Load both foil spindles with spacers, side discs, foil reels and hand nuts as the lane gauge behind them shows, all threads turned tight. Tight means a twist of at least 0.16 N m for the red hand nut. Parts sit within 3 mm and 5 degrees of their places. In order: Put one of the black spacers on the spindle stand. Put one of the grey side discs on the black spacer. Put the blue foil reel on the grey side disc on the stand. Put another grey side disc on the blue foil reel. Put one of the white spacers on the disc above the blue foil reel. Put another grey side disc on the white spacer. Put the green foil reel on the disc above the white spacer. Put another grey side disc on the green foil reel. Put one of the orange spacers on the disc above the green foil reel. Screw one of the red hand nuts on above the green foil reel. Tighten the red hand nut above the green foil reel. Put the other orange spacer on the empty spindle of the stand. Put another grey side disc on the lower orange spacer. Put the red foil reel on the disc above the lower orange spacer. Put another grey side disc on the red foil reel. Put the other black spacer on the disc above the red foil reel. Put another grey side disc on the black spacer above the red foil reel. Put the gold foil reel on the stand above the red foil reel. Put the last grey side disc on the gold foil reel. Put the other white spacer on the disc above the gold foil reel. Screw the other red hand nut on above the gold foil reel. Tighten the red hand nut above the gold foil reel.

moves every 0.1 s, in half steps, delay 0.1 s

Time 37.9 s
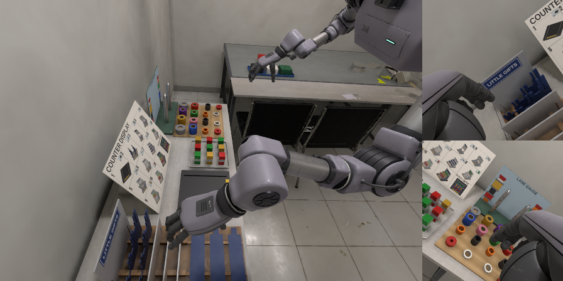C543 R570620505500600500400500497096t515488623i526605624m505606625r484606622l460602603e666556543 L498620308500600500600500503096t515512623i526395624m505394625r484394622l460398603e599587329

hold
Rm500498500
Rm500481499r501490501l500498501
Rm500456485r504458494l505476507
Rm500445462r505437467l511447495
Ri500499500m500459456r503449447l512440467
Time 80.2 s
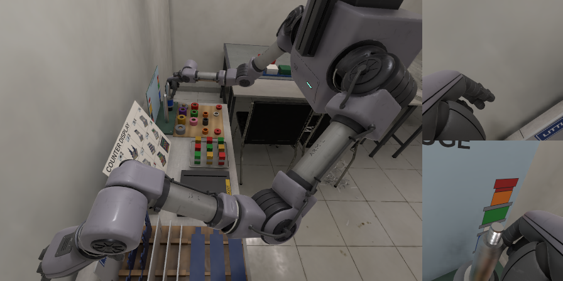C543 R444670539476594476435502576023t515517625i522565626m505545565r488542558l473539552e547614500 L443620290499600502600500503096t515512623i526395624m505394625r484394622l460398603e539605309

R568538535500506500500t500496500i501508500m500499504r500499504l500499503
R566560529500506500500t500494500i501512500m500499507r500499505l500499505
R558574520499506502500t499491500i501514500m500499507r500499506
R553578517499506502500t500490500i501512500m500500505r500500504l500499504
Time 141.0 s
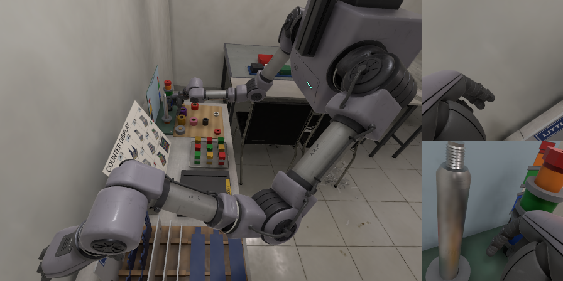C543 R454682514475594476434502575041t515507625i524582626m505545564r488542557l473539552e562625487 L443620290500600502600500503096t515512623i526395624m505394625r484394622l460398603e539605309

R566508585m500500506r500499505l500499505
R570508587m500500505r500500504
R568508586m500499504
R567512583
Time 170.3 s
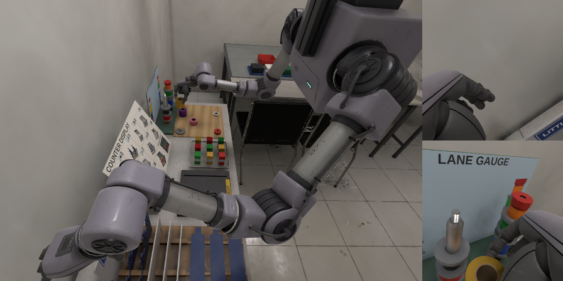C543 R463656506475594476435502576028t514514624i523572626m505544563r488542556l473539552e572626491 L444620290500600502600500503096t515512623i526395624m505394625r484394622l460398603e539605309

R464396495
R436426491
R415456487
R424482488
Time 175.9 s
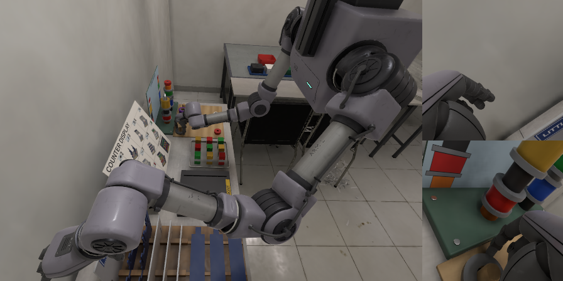C543 R465697486496600498446500584034t515512624i523578626m505544569r489540561l473538556e560629459 L443620290499600502600500503096t515512623i526395624m505394625r484394622l460398603e539605309

R500476500
R498472499m500500497r500501498l500501498
R498468499
R500462500
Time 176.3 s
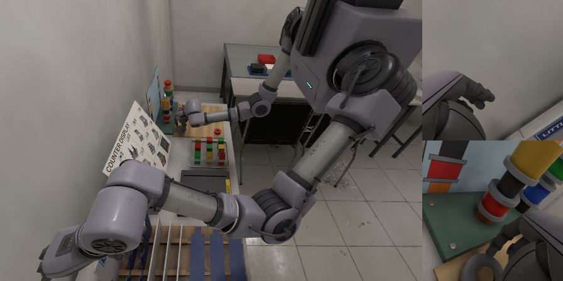C543 R465693486497600498446500584034t514512624i523578625m505544566r489540558l473538554e561629458 L443620290499600502600500503096t515512623i526395624m505394625r484394622l460398603e539605309

R499438502500498500500t502508499m500501499r500501499l500501499
R496414502501496498500
R494394503501496498500
R492388507498494499500
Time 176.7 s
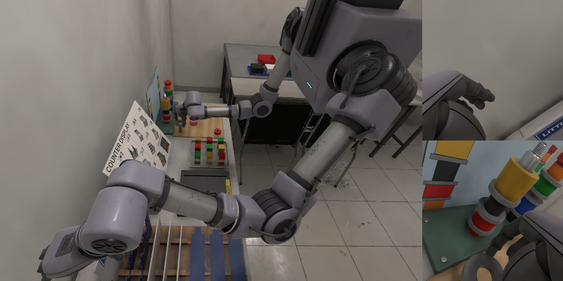C543 R465680486497600498444500583034t515512624i523578625m505545564r488542557l472539552e562630458 L444620290500600502600500503096t515512623i526395624m505394625r484394622l460398603e539605309

R486382513500494500500
R477390519500492500500
R461400528500490500500
R445412542501490498500
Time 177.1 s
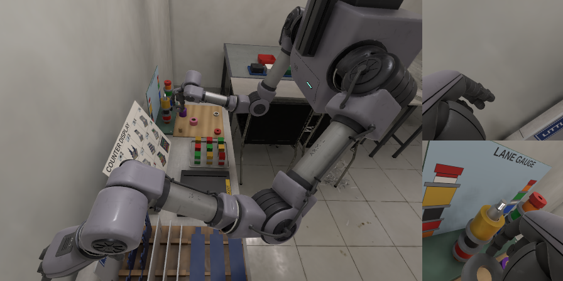C543 R462657489497600498441500581034t515512624i523578625m505545564r488542557l472539552e558628460 L444620290499600502600500503096t515512623i526395624m505394625r484394622l460398603e539605309

R428442556501492498500
R423470561500492500500
R436492551
R457502535500498500500
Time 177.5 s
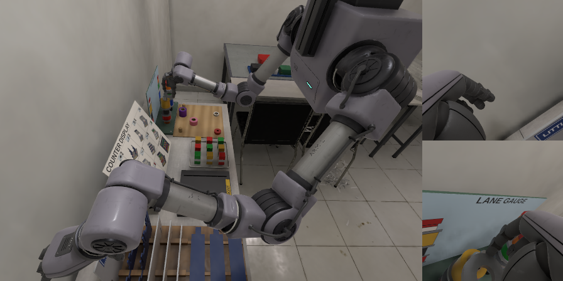C543 R449644499498600498435500576034t515512624i523578625m505545564r488542557l472539552e543622471 L443620290499600502600501503096t515512623i526395624m505394625r484394622l460398603e539605309

R479506516
hold
hold
hold
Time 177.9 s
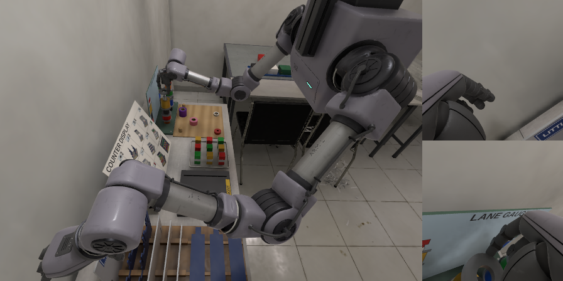C543 R443644504498600497435501576034t515512624i523578625m505545564r488542557l472539552e538619474 L443620290499600502600500503096t515512623i526395624m505394625r484394622l460398603e539605309

R500510500
R499524497
R500538496
R500546496
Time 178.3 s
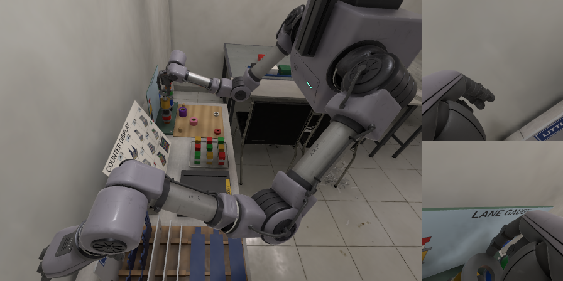C543 R443646504498600498435500576034t515512624i523578625m505545564r488542557l472539552e538619473 L443620290499600502600500503096t515512623i526395624m505394625r484394622l460398603e539605309

R501540498
R501528498
R500514500
hold
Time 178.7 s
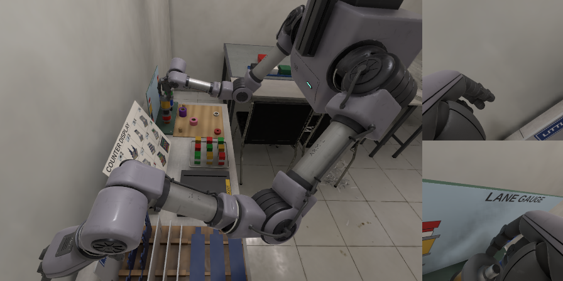C543 R443654503498600498435500576034t515512624i523578625m505545564r488542557l472539552e540621472 L444620290500600502600500503096t515512623i526395624m505394625r484394622l460398603e539605309

hold
hold
Rt500506500i500494500
R502500501t500502500i500498500
Rt500499500i500501500
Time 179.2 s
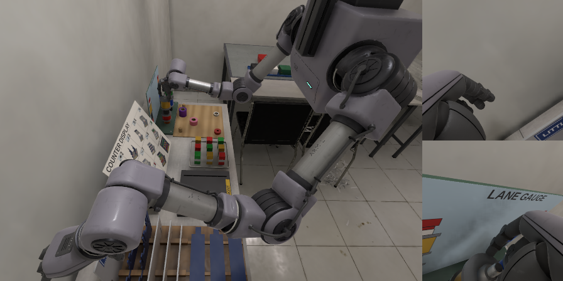C543 R443655503498600498435500576035t515512624i523579625m505545564r488542557l472539552e540621472 L443620290499600502600500503096t515512623i526395624m505394625r484394622l460398603e539605309

hold
Rt500499500i500501500
R502498504t500499500i500501500
R514496513t500497500i500503500
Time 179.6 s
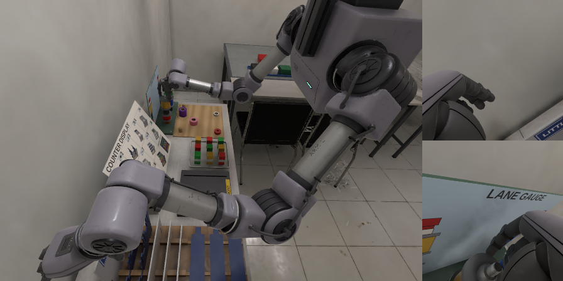C543 R443655503498600498435500576037t515510624i523580626m505545564r488542557l472539552e540621472 L443620290499600502600500503096t515512623i526395624m505394625r484394622l460398603e539605309

R528496523499500502500t500496500i500505500m500499503r500499503l500499502
R554510534t500497500m500499505r500499505l500499504
R578526541499500502500m500499507r500499506l500498505
R595542539497500501500i500501500m500500506r500499505l500499505
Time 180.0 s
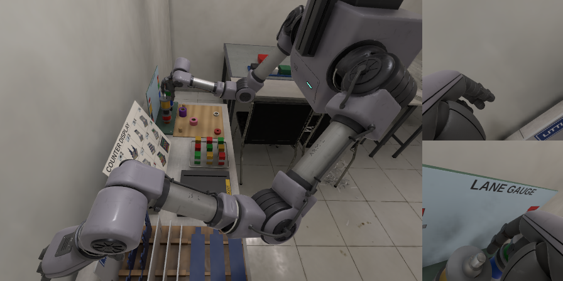C543 R449655507497600497435500576042t515507624i524585626m505544567r488541560l473538554e546623477 L443620290499600502600500503096t515512623i526395624m505394625r484394622l460398603e539605309

R599548537m500500505r500499504
R597550536497500501500l500500502
R597550536498500503500
R597550536
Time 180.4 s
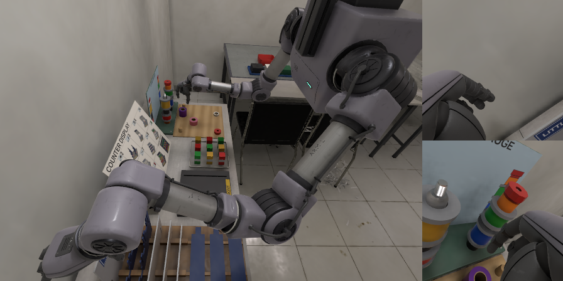C543 R469664515496600496435500576043t515506624i524585626m505544574r489540565l473537559e569626489 L443620290500600502600500503096t515512623i526395624m505394625r484394622l460398603e539605309

R597552536497500501500
R593550535497500501500
R596550537
R597550536497500501500
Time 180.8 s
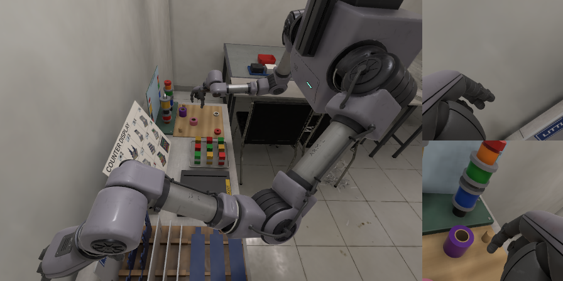C543 R489675523494600495435500576043t515506624i524585626m505544574r489540566l473537559e591621501 L443620290500600502600500503096t515512623i526395624m505394625r484394622l460398603e539605309

R595552535496500502500
R592552533
R584552530499500502500
R560546521
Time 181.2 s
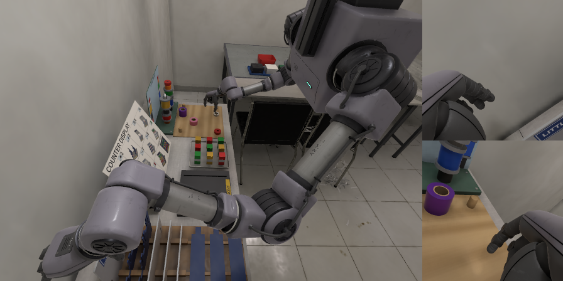C543 R509686530493600493435501576043t515506624i524585626m505544574r489540566l473537559e607612509 L444620290500600503600500503096t515512623i526395624m505394625r484394622l460398603e539605309

R532538512
R510520503
R502508501
hold
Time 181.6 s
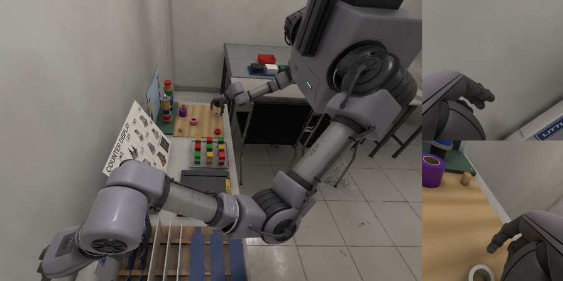C543 R518693533493599492435501576043t515506624i524585626m505544574r489540566l473537559e611610509 L443620289499600502600500503096t515512623i526395624m505394625r484394622l460398603e539605309

hold
R499514502t501501500i500498500
R498526503t500505500i499495500
R499520502t500508500i499492500
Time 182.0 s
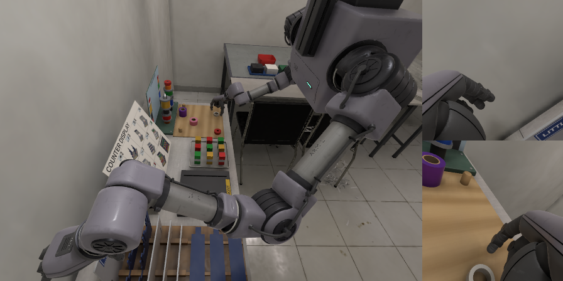C543 R518694533493599493435501576043t515506624i524585626m505544574r489540566l473537559e611611508 L444620290499600502600500503096t515512623i526395624m505394625r484394622l460398603e539605309

Rt500510500i499490500
R500500500t500510500i499489500
Rt500508500i499489500
Rt500508500i499489500
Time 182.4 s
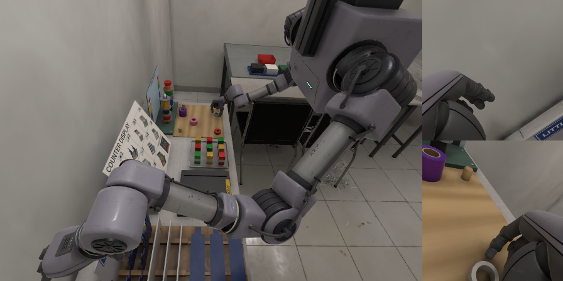C543 R518697534493599493435501576027t515517624i523574626m505544574r489540566l473537559e610613507 L443620290499600502600500503096t515512623i526395624m505394625r484394622l460398603e539605309

Rt500508500i499494500
Rt501499500i500498499
Rt501503499i499494498m500500499r500500499
Rt501508498i499488496m500500497r500500497l500500498
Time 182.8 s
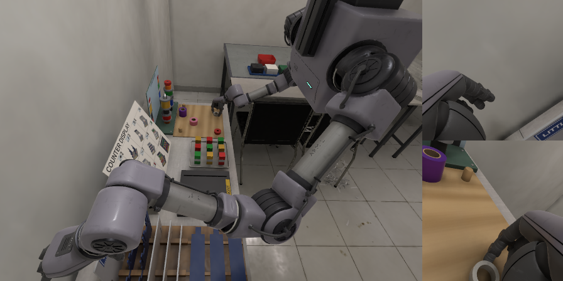C543 R517697533493599493435501576019t514521625i522568626m505544574r489540566l473537559e610613507 L443620290499600502600500503096t515512623i526395624m505394625r484394622l460398603e539605309

Rt501512498i499488497
Rt501512498m500500497r500500497l500500497
R500498500t502513498i499488497m500500497r500500497
R498486499m500500497l500500498
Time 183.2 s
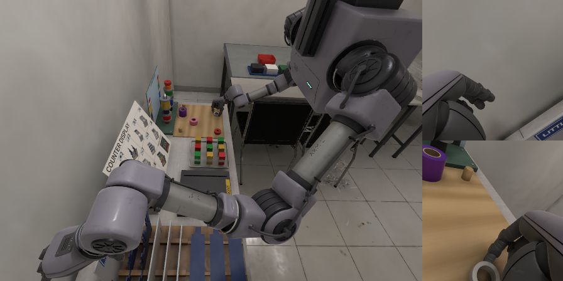C543 R518697533493599493435501576018t514521624i522566625m505544571r489540563l473537557e610613506 L443620290499600502600500503096t515512623i526395624m505394625r484394622l460398603e539605309

R490468497m500500497r500500497l500500498
R468446488
R445434479m500500497r500501497l500501498
R425428470
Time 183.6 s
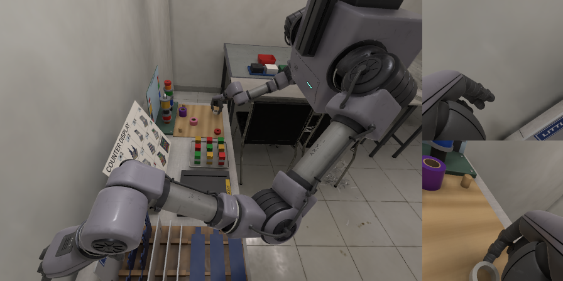C543 R515691532493599493435501576018t514521624i522566626m505544567r489540559l473537554e610611509 L444620290500600502600500503096t515512623i526395624m505394625r484394622l460398603e539605309

R421432468m500500497l500501498
R416434465r500501499l500501498
R415436467
R415436467m500501499r500501499l500501499
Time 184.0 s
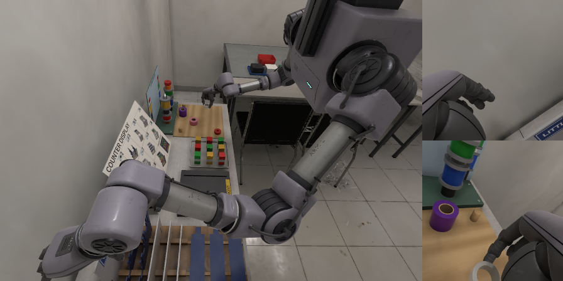C543 R499676526493599493435501576018t514521624i522566626m505544564r488541557l473539552e600615508 L443620290499600502600500503096t515512623i526395624m505394625r484394622l460398603e539605309

R415436467
R414436464
R416436465
R415434467
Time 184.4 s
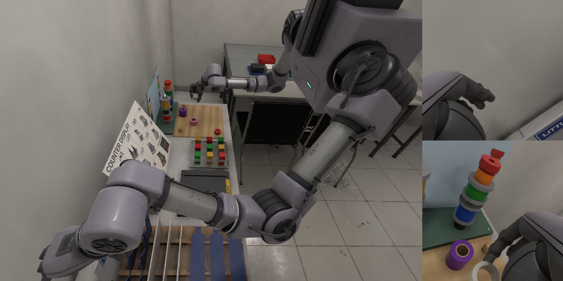C543 R481663519493599493435501576018t514522624i522566626m505545563r488542556l472540551e583622500 L444620290499600502600500503096t515512623i526395624m505394625r484394622l460398603e539605309

R415436467
R413438466
R412444465
R408458463
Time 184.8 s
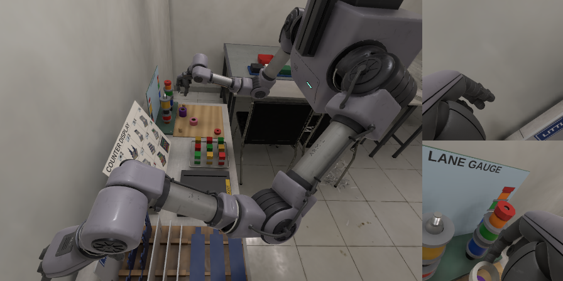C543 R464650512493599493435501576018t514522624i522566626m505545563r488542556l472540551e562625489 L443620290499600502600500503096t515512623i526395624m505394625r484394622l460398603e539605309

R412474465
R429488470
R455500481
R482506492
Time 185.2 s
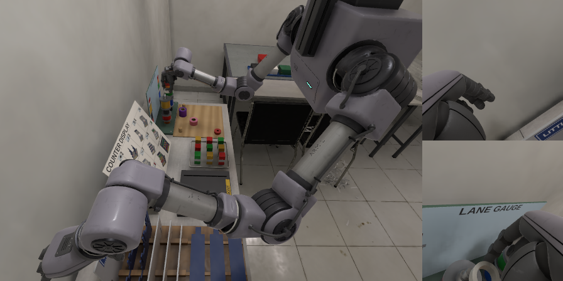C543 R446643505493599492435501576018t514522624i522566626m505545563r488542556l472540551e542621478 L443620289499600502600501503096t515512623i526395624m505394625r484394622l460398603e539605309

hold
Rt503513497r500501500l500501500
R500500500
hold
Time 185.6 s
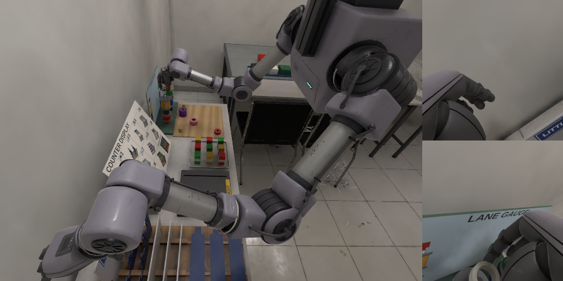C543 R443644504493599493435501576018t514522624i522566626m505545563r488542556l472540551e540620476 L443620290499600502600500503096t515512623i526395624m505394625r484394622l460398603e539605309

R500508500
R500518500
R500532500
R498540499
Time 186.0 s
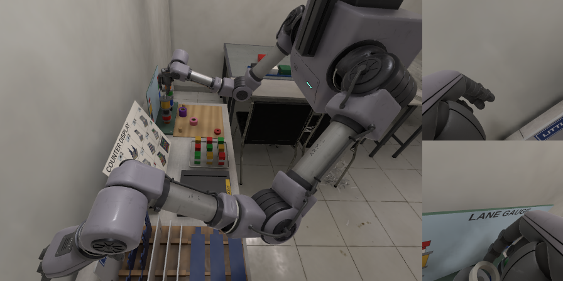C543 R443645504493599493435501576018t514522624i522566626m505545563r488543556l472541551e541620476 L443620290499600502600500503096t515512623i526395624m505394625r484394622l460398603e539605309

R498534499
R500524500
R500512500
R500504500
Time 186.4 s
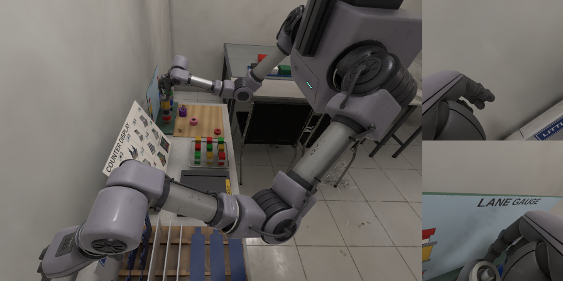C543 R443652504493599493435501576018t514522624i522566626m505545563r488543556l472541551e542621475 L444620290499600502600500503096t515512623i526395624m505394625r484394622l460398603e539605309

hold
hold
R501500503t501506499i499493498
R504498505t500499500i500499500
R514496515i500501500
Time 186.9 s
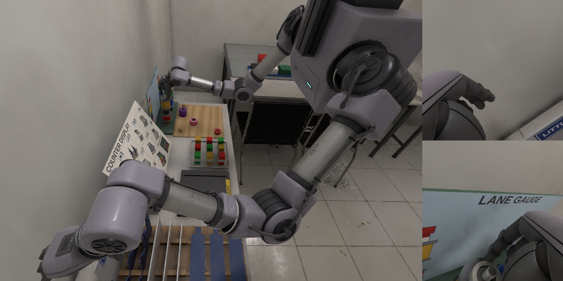C543 R443653504493599493435501576019t514521624i522566626m505545563r488543556l472541551e542621475 L443620290499600502600500503096t515512623i526395624m505394625r484394622l460398603e539605309

R528494523
R559500523503496499500t500500499i500501500
R585510513505492496500t500497500i500507500m500499504r500499504l500499503
R601530494505492496500t500493500i501510500m500498507r500498506l501498505
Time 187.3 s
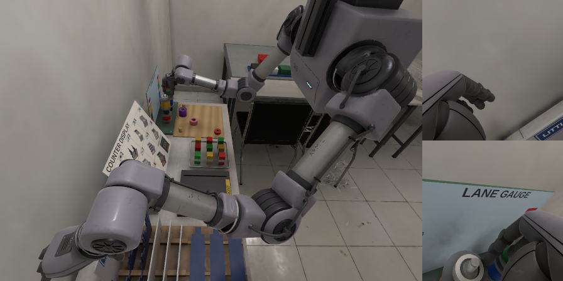C543 R449652507493600493434500575020t514520624i522567626m505545563r488543556l472541551e548623480 L443620290499600502600501503096t515512623i526395624m505394625r484394622l460398603e539605309

R601544478502494497500t500490501i501511500m500498507r500497507l501498506
R597552469502496497500i501508500m500500506r500499505l500498505
R595554467502496497500t501496500m500501504r500500504
R595554468502496497500t501500500m500501503
